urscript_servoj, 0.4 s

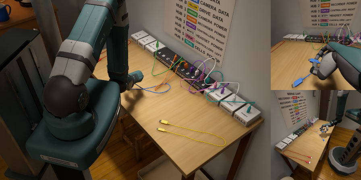R joints -85 58 130 -63 56, 69 481 72, -46 50 -74, 73 68 1, 2, tips 18 34 106, 19 58 108, 6 46 62. Torso joints 699. Base. Camera 395 -422 897, -23 69 -68, 96 28 -5
servoj([-1.4765, 1.0112, 2.2736, -1.0910, 0.9857])
rq_move(249)
set_thumb([0.018, 0.034, 0.106])
set_index([0.019, 0.058, 0.108])
set_middle([0.006, 0.046, 0.062])
set_torso([0.699])
set_base([0.000, 0.000, 0.0000])

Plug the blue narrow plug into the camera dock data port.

servoj([-1.4800, 0.9514, 2.2153, -0.9408, 0.9452])
rq_move(255)
set_thumb([0.019, 0.049, 0.099])
set_index([0.022, 0.043, 0.098])
set_base([0.000, 0.000, -0.0001])
